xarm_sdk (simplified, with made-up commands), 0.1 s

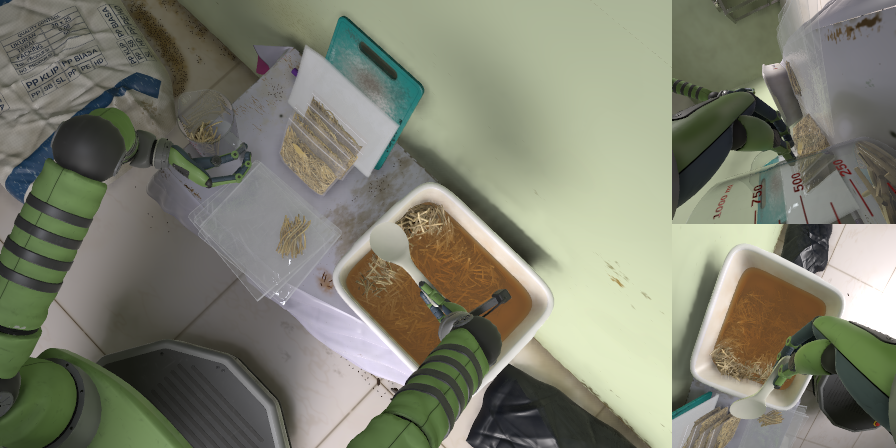R 686 -155 224, 18 76 -63, -4 -64 -77, 3, tips 14 33 146, 23 50 144, 7 52 144. L 651 327 84, 93 -29 -21, 30 95 -1, 8, tips 15 -31 146, 23 -54 143, 6 -54 143. Camera 448 -142 1447, 17 15 -97, 70 -71 1
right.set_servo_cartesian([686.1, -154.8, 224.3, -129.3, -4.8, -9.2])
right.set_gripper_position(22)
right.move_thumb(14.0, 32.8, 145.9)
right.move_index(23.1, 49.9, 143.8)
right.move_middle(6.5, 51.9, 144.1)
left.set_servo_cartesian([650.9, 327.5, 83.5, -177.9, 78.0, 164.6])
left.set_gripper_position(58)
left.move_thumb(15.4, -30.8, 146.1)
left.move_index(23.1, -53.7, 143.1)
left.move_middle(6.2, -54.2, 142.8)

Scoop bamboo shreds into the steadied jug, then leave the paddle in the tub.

right.set_servo_cartesian([704.9, -218.9, 225.2, -132.9, -2.0, -6.5])
right.set_gripper_position(0)
right.move_thumb(16.6, 51.7, 143.9)
right.move_index(20.8, 39.2, 139.0)
right.move_middle(6.0, 44.0, 140.3)
left.set_servo_cartesian([651.0, 327.4, 83.5, -178.1, 78.0, 164.4])
left.set_gripper_position(0)
left.move_thumb(16.0, -36.5, 146.0)
left.move_index(22.2, -48.1, 140.7)
left.move_middle(6.1, -53.1, 142.3)
